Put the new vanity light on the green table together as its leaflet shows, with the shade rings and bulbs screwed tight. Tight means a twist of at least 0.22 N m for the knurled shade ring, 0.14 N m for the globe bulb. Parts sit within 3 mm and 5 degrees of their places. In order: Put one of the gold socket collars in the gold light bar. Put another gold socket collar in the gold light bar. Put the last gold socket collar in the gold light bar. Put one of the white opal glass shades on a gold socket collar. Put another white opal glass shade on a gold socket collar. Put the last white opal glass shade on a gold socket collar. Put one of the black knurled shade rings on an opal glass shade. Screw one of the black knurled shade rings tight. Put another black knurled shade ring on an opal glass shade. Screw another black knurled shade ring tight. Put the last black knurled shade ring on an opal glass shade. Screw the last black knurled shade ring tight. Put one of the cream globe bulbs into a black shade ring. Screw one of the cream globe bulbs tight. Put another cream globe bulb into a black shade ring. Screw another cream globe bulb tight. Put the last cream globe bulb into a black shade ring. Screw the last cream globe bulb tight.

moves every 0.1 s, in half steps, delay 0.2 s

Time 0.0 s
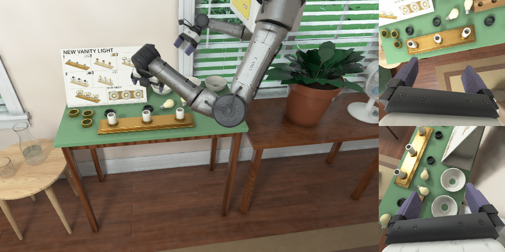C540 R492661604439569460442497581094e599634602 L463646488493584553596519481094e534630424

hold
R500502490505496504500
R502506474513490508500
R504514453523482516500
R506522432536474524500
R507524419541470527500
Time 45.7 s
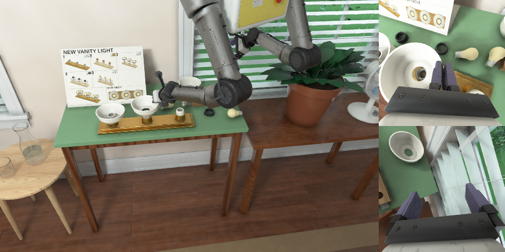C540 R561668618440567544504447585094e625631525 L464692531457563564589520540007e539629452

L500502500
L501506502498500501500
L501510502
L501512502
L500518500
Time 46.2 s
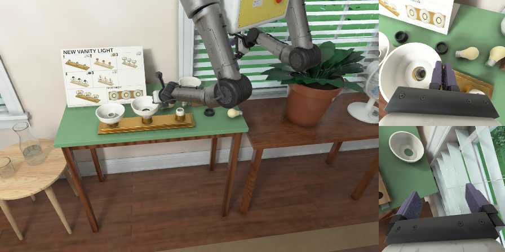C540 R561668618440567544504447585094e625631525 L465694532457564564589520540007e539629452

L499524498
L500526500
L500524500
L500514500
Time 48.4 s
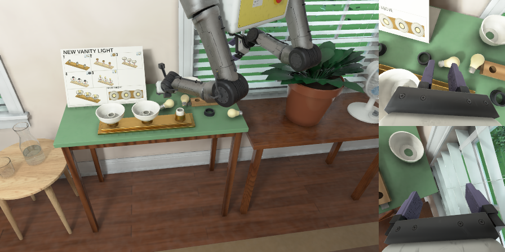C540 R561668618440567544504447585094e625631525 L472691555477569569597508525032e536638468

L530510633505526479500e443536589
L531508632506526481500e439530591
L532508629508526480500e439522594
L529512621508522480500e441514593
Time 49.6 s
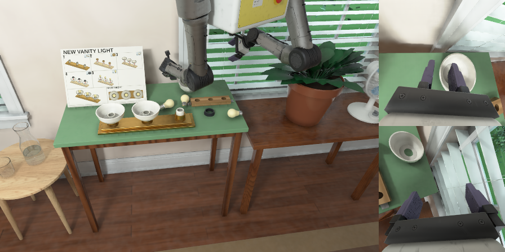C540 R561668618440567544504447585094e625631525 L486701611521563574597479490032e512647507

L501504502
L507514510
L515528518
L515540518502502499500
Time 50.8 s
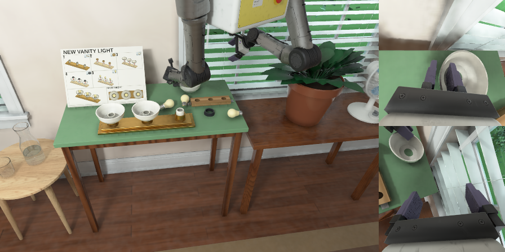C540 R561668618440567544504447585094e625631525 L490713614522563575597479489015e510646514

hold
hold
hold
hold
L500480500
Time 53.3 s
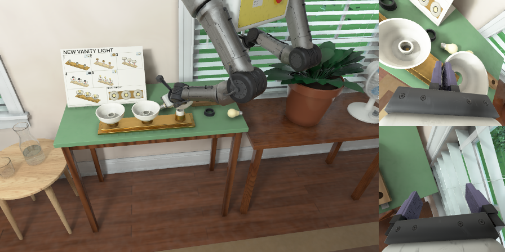C540 R561668618440567544504448585094e625631525 L478689522465563569578479559007e547618442

L500510500e493504497
hold
hold
hold
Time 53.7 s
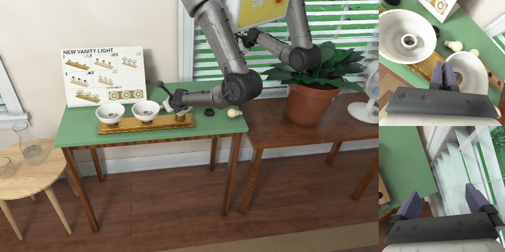C540 R561668618440567544504447585094e625631525 L478693521464563569578479560007e544619441

hold
L500500503500500497500
L499502506
L499506506499500498500
L500512503
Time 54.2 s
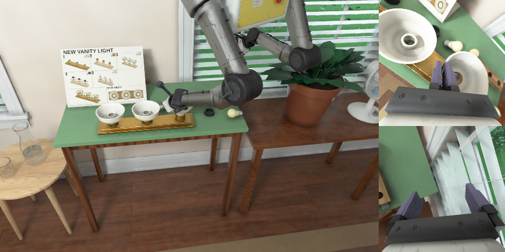C540 R561668618440567544504447585094e625631525 L478693522464563569577479560007e544619442

L500518500
L500526500
L500526500
L500524500
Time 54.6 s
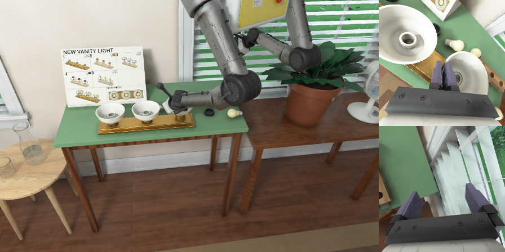C540 R561668618440567544504447585094e625631525 L478696522464564568577479560007e542621443

L500514500
hold
hold
hold
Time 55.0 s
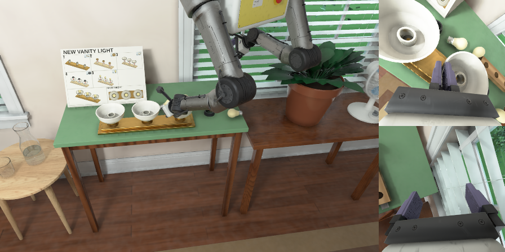C540 R561668618440567544504447585094e625631525 L478700522464564569577479560007e540622442

hold
L500500500500500500521
hold
hold
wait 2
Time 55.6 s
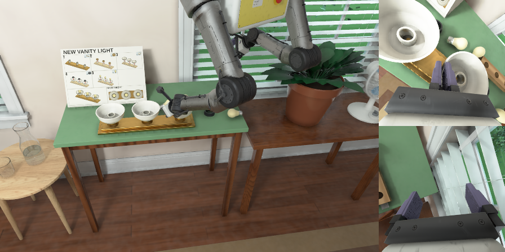C540 R561668618440567544504447585094e625631525 L478700522464564568577479560013e540622442

hold
L502496499
L502480496
L498462494497502500533
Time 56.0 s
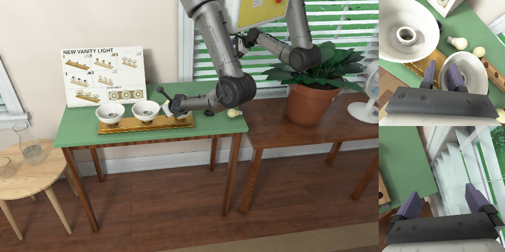C540 R561668618440567544504447585094e625631525 L478700522464564568577479560028e540622442

L471452501490506500500
L441454510479508498500
L411474523469512497500
L394498530463514496500e435576570
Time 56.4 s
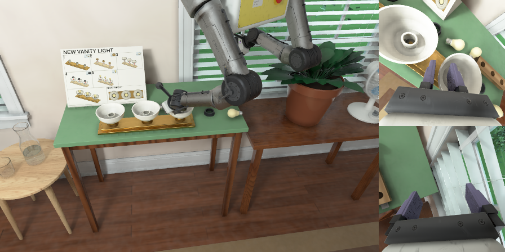C540 R561668618440567544504447585094e625631525 L475692522467567566579482559028e546623448

L385510534462516495500e393580560
L385510534462516495500e374570554
L386510536463518492500
L388510535463520492500
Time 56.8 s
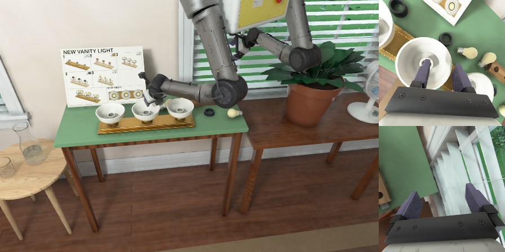C540 R561668618440567544504447585094e625631525 L453691528475583550585493553057e528638461

L385508534464520491500
L389508534464520491500e347518556
L389508534465520488500e346502562
L389510534466520487500e352490572
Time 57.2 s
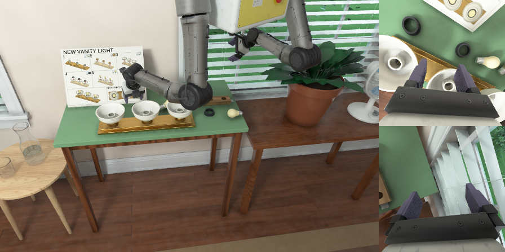C540 R561668618440567544504447585094e625631525 L429694535486595529591501541061e497645473

L397516531469520487500e368480576
L412528528473518490500e391474574
L439544518483512493500e424476563
L464556511489506495500e456482548
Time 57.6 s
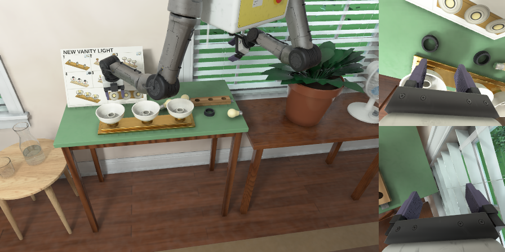C540 R560668618440567544504447585094e625631525 L407697542497600507596501527061e469642489

L488558504e479492532
L497548502
L501528502
hold
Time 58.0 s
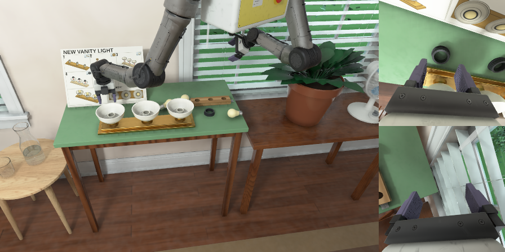C540 R561668618440567544504447585094e625631525 L400708545501600500597499523061e462639497

hold
L502500499
L502504499
L500516497
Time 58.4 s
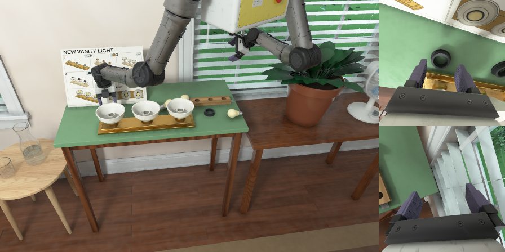C540 R561668618440567544504447585094e625631525 L400710545500600500597500523061e463639497

L498530497
L499540496
L500544497
L502540499
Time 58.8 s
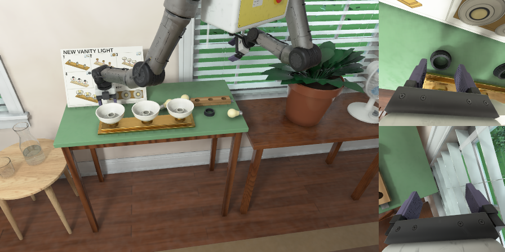C540 R561668618440567544504447585094e625631525 L400714544500600501597500524061e462639499

L498532501498500501482
L498518501
L500506500
hold
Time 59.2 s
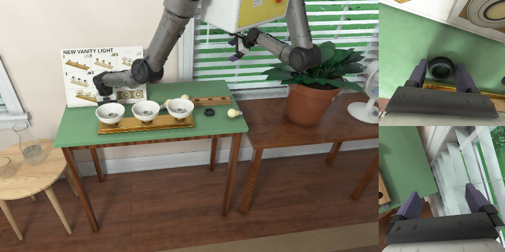C540 R561668618440567544504447585094e625631525 L400722544500600500597500523061e460638503

hold
hold
hold
L500502500500500500490
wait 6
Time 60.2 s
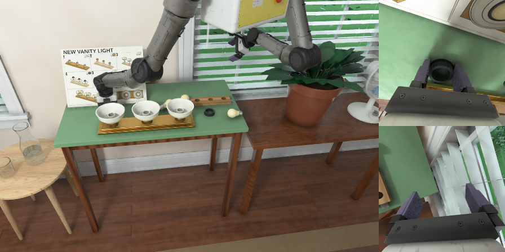C540 R561668618440567544504447585094e625631525 L400722544500600500597500523049e460638503

L500482500
L500458500
L497428500
L499406498
L503390490e509504447
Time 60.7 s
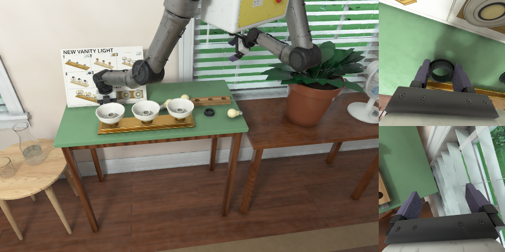C540 R561668618440567544504447585094e625631525 L400714544500600500597500524049e463639499

L510390476500498497500
L521414443500496497500
L532442417499492498500
L542474400499490498500
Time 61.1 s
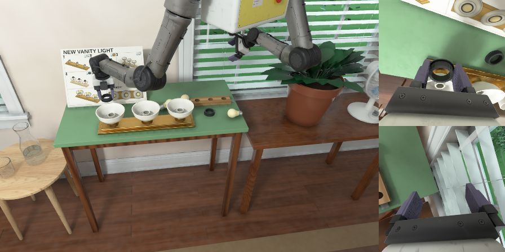C540 R560668618440567544504447585094e625631525 L402693539500600500597500525049e466640487

L540498401500490500500
L527530427500494500500e539500444
L517550459499496498500e522500472
L506554484e509502496
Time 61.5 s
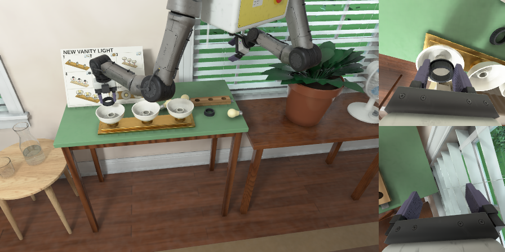C540 R561668618440567544504448585094e625631525 L410692520500600500595500531049e476641472

L502546496e506502505
L502528499
hold
hold
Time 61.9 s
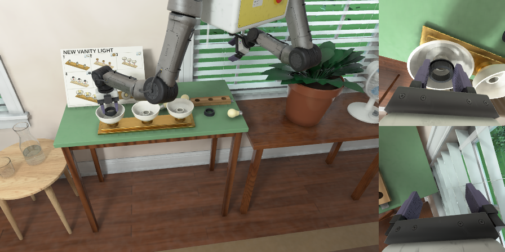C540 R561668618440567544504447585094e625631525 L411701518501600500595499532049e477641472

hold
L498502501
L497504502
L497508502
L500512500
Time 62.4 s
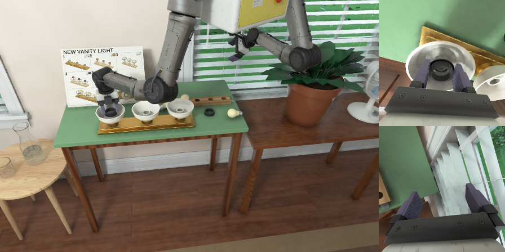C540 R561668618440567544504447585094e625631525 L410701518501600500595499532049e476641472

L502514499
L500516500
L498514501
L500512500
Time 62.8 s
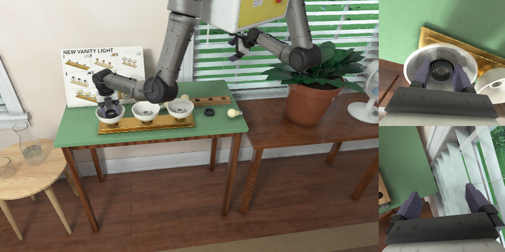C540 R561668618440567544504447585094e625631525 L410704518501600500595499532049e476642473

L500506500
L500502500500500503500
hold
hold
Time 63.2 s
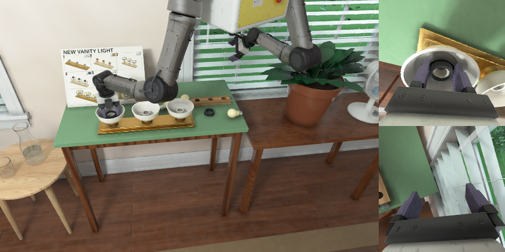C540 R561668618440567544504447585094e625631525 L410706518501600500595499532049e476642474

L503502500501546502500
L506502501500592503500
L507502500498614501500e458470447
L506502498498614501500
L507502495501614502500
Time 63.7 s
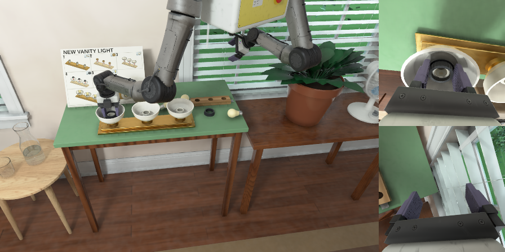C540 R561668618440567544504447585094e625631525 L411706518500600500600500491049e471638467

L505502494501616502500
L503502493498616501500
L503502493498616501500
L501502492500614500500
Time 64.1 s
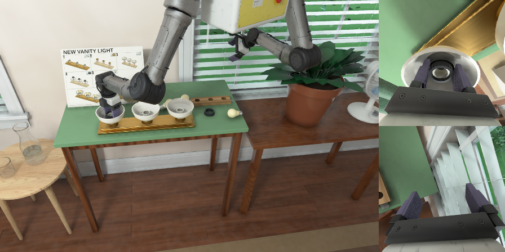C540 R561668618440567544504447585094e625631525 L413706517500600499561500421049e462631459

L499502491500616500500e450456477
L497502492498616501500e450456484
L495502493498616501500
L495502493500614500500
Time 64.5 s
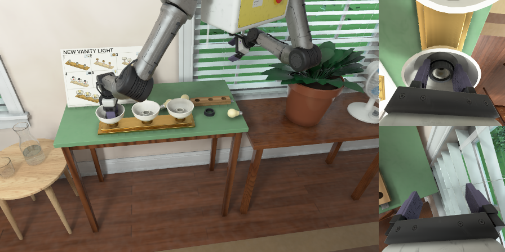C540 R561668618440567544504447585094e625631525 L413706515499600500483500401049e452622454

L493502493498614501500
L492502496498616501500
L490502497498616501500
L490502500498614501500
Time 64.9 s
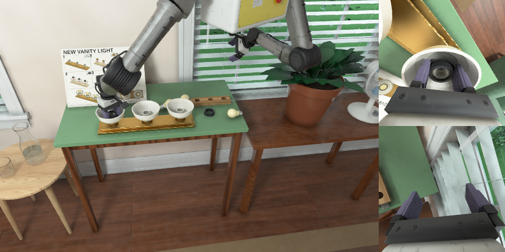C540 R561668618440567544504447585094e625631525 L412706514499600500417500445049e444615453

L490502500498614501500
L491502501500614503500
L491502504500616503500
L492502506500616503500
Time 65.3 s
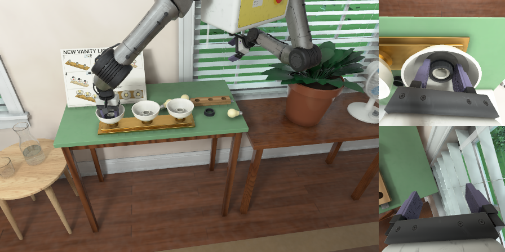C540 R561668618440567544504447585094e625631525 L411706514500600501403500523049e438610455

L493502507501614502500
L496502508500614503500
L496502508500614503500
L499502508500614500500
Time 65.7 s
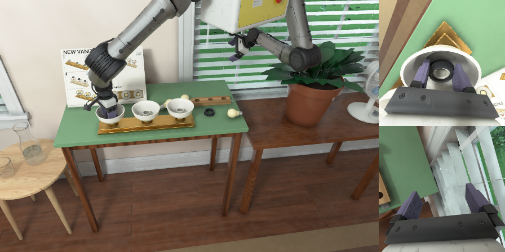C540 R561668618440567544504447585094e625631525 L409706515500600501451500587049e434607458

L499502508500614500500
L501502509500614500500
L503502508500614500500
L505502507500614500500
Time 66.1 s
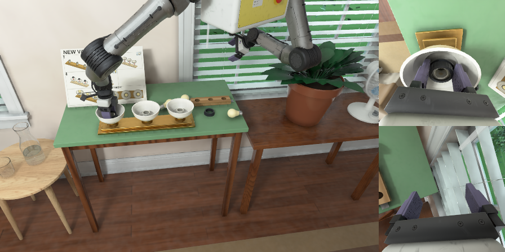C540 R561668618440567544504447585094e625631525 L409706517500600500531500595049e431604461

L505502504500606500510
L504502502500568500508
L500502500500526500500
hold
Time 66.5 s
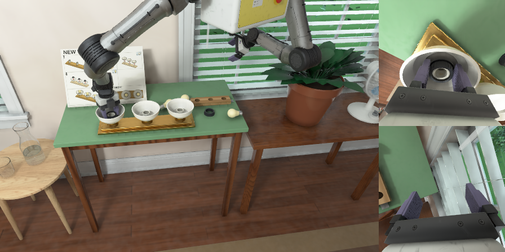C540 R561668618440567544504447585094e625631525 L410706518500600500589500546049e429603463

L500500500500492500500
L503500498500452500500
L505498494500408500500
L505498489500384500500
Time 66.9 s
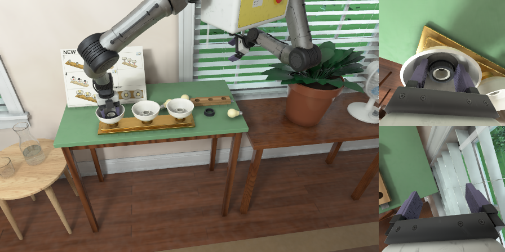C540 R561668618440567544504447585094e625631525 L410706518500600500588500547057e429603462

L503498490500380503500
L504500495501380502500
L502502499500380500500
L500502500500380500500
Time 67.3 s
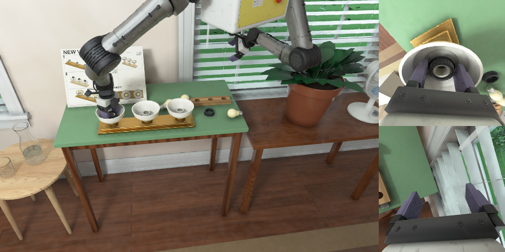C540 R561668618440567544504447585094e625631525 L411706516499600500526500596057e432605459

L500500500500380500500
L500500500500380500500
L500500500500380500500
L501500502500380500500
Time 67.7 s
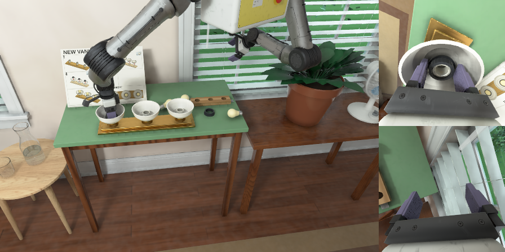C540 R561668618440567544504447585094e625631525 L411706516499600500444500583057e435608457

L500500500500380500500
L500500500503380500500
L500500500501382502500
L500500500500382500500e535532495
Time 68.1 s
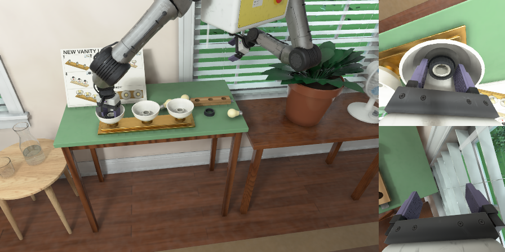C540 R561668618440567544504447585094e625631525 L411706516500600500401500510057e440613456

L500502500500380500500
L502502499500380500500
L500500500500380500500
L500500500500380500500
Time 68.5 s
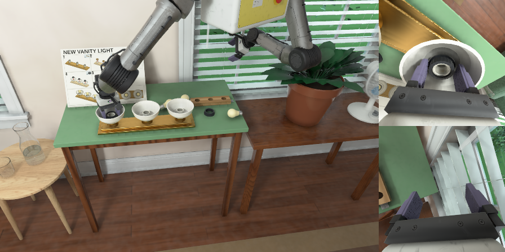C540 R561668618440567544504447585094e625631525 L411706516499600500428500431057e448619455

L500500500501380502500
L501500502501380502500
L501500502502380499500
L500502500502382499500
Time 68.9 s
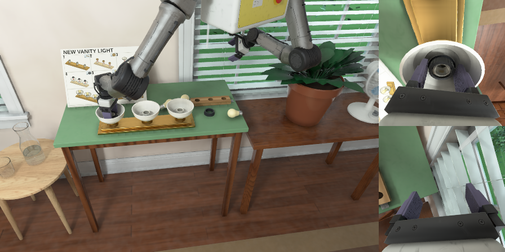C540 R561668618440567544504447585094e625631525 L411706516499600500506500400057e457627456

L500502500500382500500
L500500500498380501500
L501500502500380500500e548534537
L500500500500382500500
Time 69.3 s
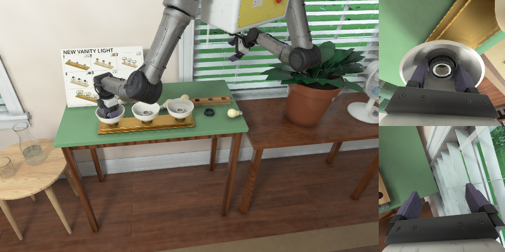C540 R561668618440567544504447585094e625631525 L411706516500600500580500440057e468635462

L499500498500382500500
L500500503500380500500
L500500503500388500486
L501500502498428501500
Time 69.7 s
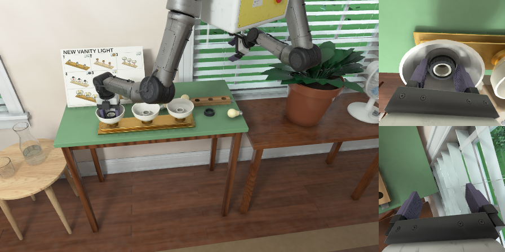C540 R561668618440567544504447585094e625631525 L411706515500600500598500521057e478642472

hold
hold
hold
L498500501500500500500
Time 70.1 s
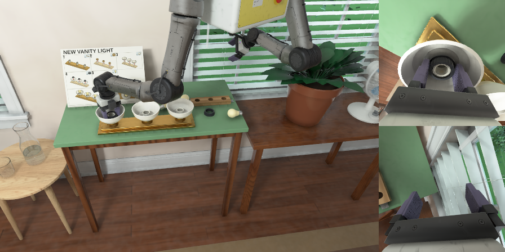C540 R561668618440567544504447585094e625631525 L411706516500600500580500560049e482644477

L498500501500500500492
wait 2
L498500501500548500500
L498500501500596500500
L498500501500620500500
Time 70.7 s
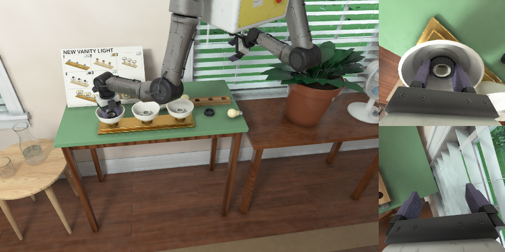C540 R561668618440567544504447585094e625631525 L411706516500600500586500551048e480643476

L498500501500622500500
L498500501500622500500e446464447
L498500501500620500500
L498500501500620500500
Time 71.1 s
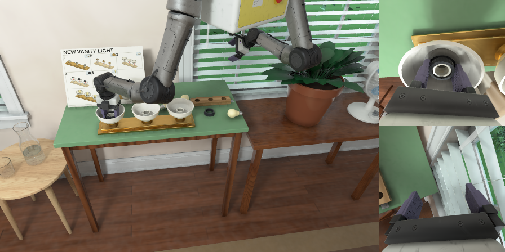C540 R561668618440567544504447585094e625631525 L411706516500600500594500467048e471637465

L498500501500622500500
L500500500498622501500
L500500500498620501500
L500500500500620500500
